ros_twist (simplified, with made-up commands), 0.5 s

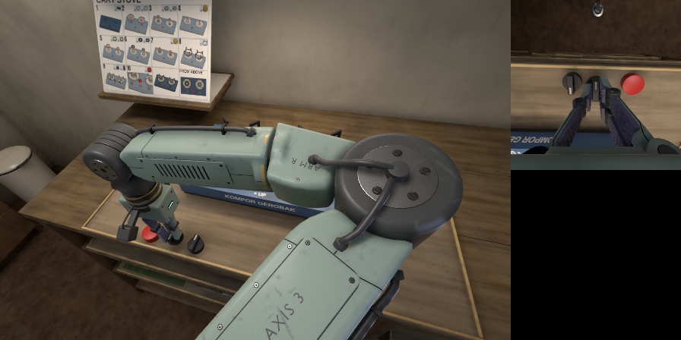R 459 276 65, 0 0 -100, -40 92 0, 11. Base. Camera 390 -68 554, 49 46 -74, 62 -78 -8

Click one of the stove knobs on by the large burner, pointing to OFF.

twist: {linear: {x: 0.027, y: 0.003, z: 0.033}, angular: {x: -0.01, y: 0.00, z: 0.69}}
gripper: {position: 0.000}
cmd_vel: {linear: {x: 0.000, y: 0.000}, angular: {z: 0.000}}
